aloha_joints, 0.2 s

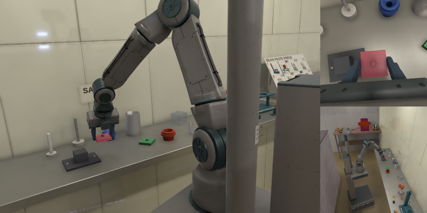R joints 21 18 39 122 -60 31 -96, 553 48 95, 46 -17 -87, -35 -93 -1, 57. Torso joints 528. Base. Camera -257 528 423, 69 -69 -24, -72 -70 -6
[0.372, 0.317, 0.676, 2.136, -1.053, 0.549, -1.671, 0.52, 0.528, 0.000, 0.000, 0.000]

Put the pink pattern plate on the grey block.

[0.294, 0.387, 0.702, 2.073, -1.101, 0.598, -1.617, 0.49, 0.529, 0.000, 0.000, 0.000]
